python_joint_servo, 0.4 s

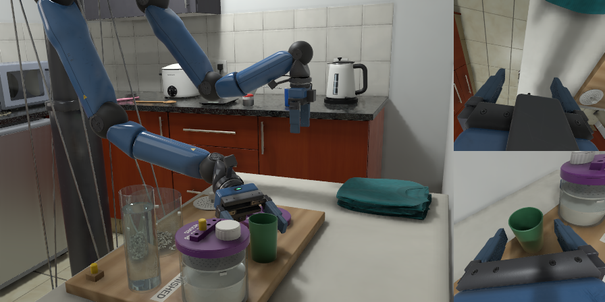R joints -2 16 61 -73 -39 -95, 683 -326 80, 74 -57 -34, -61 -79 0, 94. L joints 2 30 85 0 -115 -2, 597 229 184, 0 0 -100, 0 -100 0, 94. Torso joints 738. Base. Camera 996 -1082 456, -44 87 -25, 90 44 -4
right.servo_j([-0.039, 0.278, 1.073, -1.282, -0.676, -1.657])
right.gripper.move(0.094)
left.servo_j([0.027, 0.522, 1.490, 0.000, -2.011, -0.027])
left.gripper.move(0.094)
torso.move(0.738)
base.move(0.000, 0.000, 0.000)

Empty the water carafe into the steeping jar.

right.servo_j([-0.112, 0.129, 1.474, -1.058, -0.920, -1.922])
left.servo_j([0.026, 0.523, 1.487, -0.001, -2.010, -0.026])
